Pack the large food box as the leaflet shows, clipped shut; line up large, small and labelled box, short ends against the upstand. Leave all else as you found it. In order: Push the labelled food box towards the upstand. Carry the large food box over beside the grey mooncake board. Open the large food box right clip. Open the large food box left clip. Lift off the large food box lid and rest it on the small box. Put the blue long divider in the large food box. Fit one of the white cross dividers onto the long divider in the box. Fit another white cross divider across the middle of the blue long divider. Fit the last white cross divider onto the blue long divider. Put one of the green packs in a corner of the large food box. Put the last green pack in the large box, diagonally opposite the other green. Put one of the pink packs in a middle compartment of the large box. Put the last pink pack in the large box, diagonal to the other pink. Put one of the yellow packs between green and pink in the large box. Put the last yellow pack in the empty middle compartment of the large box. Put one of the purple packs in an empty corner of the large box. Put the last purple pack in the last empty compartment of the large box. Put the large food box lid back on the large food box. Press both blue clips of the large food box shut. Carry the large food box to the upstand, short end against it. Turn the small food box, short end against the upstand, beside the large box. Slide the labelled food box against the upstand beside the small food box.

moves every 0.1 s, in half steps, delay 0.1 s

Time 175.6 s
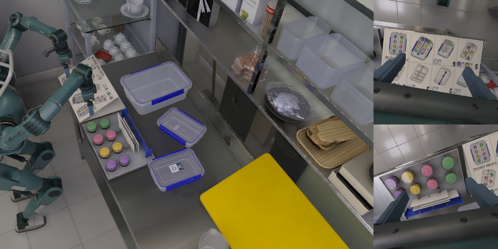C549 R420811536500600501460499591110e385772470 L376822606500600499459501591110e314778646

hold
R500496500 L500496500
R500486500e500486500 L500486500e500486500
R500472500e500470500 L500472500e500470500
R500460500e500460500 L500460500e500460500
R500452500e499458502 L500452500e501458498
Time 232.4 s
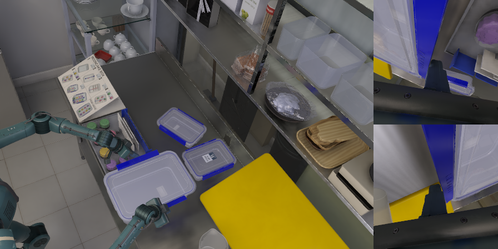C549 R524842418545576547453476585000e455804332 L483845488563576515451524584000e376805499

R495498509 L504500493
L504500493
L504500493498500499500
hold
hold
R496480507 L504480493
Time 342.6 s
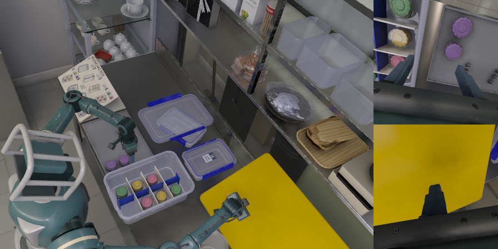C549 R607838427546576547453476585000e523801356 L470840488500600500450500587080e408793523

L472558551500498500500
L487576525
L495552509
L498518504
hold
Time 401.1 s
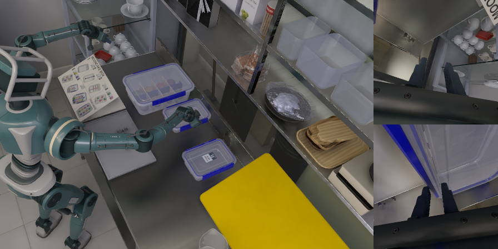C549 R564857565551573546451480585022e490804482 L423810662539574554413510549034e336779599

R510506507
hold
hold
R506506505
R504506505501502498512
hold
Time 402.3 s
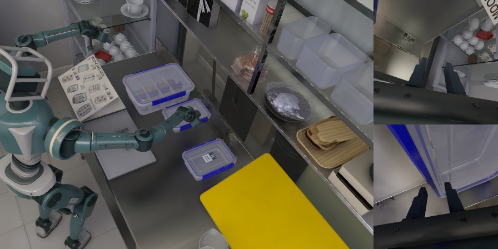C549 R565857566551573546452479585034e490805483 L423810662539574554413509549034e336779599

R487452486500488500500
R473454470500478500500
R468454461502472501500
R467454463501470503500
R467454463499468502500
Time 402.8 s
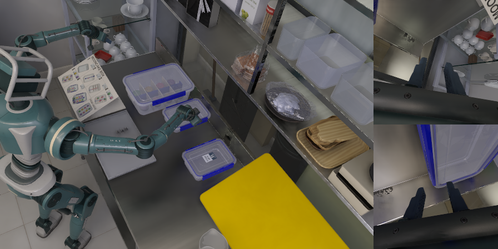C549 R560845559543572554439479576042e492800471 L423810662539574554413509549034e336779599

R470458467499472502500
R480474478500482500500
hold
R497500501
hold
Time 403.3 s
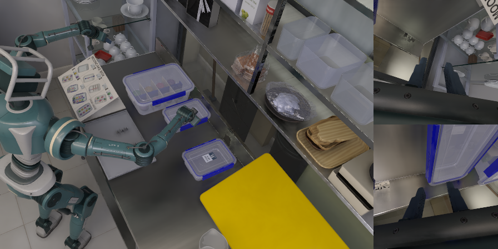C549 R555838554533573560427480565042e492798460 L423810662539574554413509549034e336779599

B500500499
B499499490
B496498475
B494497458
B492495445
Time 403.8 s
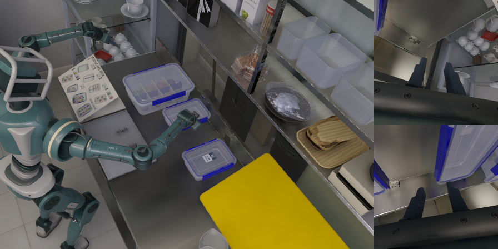C549 R558838543536573558430480569042e491798454 L432810658541575552416510553034e339779599

B490494437
B490494434
B491495436
B492496445
B493497459
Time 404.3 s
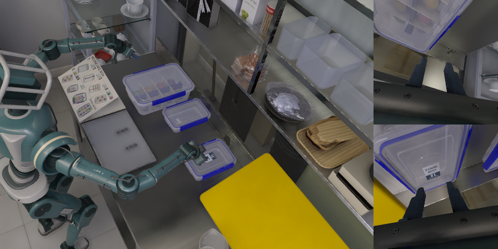C549 R565838489549573548448479583042e480798419 L470810630552574541431509571034e366779595

B496498474
hold
hold
hold
hold
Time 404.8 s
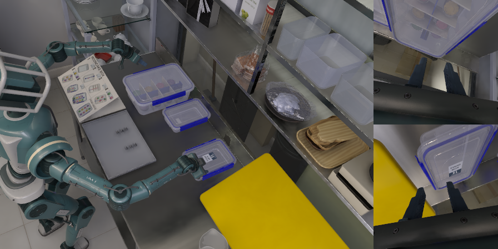C549 R565838475552573545454480586042e474798407 L479810622555574538435509575034e375779592

hold
hold
hold
R523534507
R545566514
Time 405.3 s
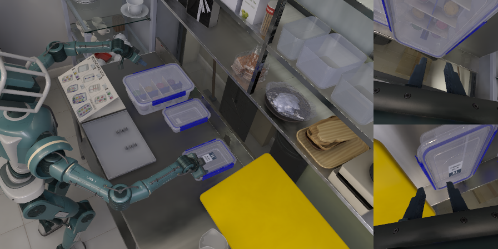C549 R565838475552572545454480586042e474798407 L479810621555574538435509576034e375779592

R542576515
R525562508
R510542503
R504524502
R502516501
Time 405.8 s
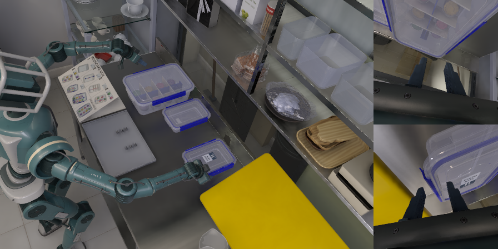C549 R573854477552573545454479586042e478805419 L479810621555574538435509576034e375779592

R500514500
hold
hold
R500504500500500500468
hold
hold
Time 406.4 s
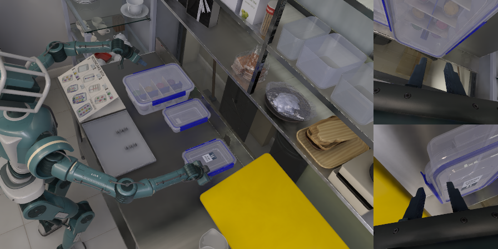C549 R573856477552572545454479586041e478806419 L479810621555574538435509576034e375779592

hold
hold
hold
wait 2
R494504524
R488502550
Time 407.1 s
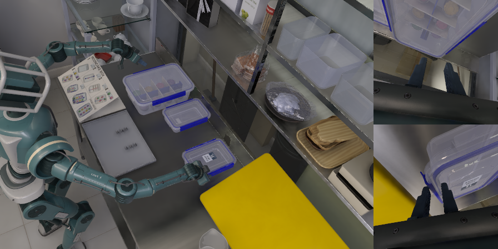C549 R573856477552572546454479586022e478806419 L479810621555574538435510576034e375779592

R484502566
R484502566499498502500
R485502564e506492532
R485502564500498500500
R485502564
